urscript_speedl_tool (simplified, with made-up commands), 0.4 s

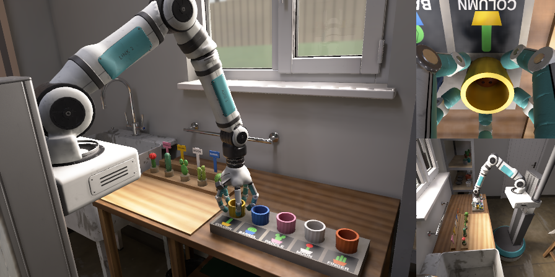R 62 546 936, 0 100 0, -1 0 100, 65, tips 0 -41 147, 39 -12 147, 24 33 147, -24 33 147, -38 -12 147. Base. Camera 1383, -2 31 95, 100 7 0

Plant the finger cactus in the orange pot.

speedl(in_tool([0.012, 0.025, -0.137, 0.00, 0.00, 0.01]), a=5)
rq_move(169)
set_thumb([0.000, 0.015, 0.000])
set_index([-0.016, 0.007, 0.000])
set_middle([-0.010, -0.012, 0.000])
set_ring([0.009, -0.012, 0.000])
set_little([0.015, 0.004, 0.000])
set_base([0.000, 0.000, 0.000])
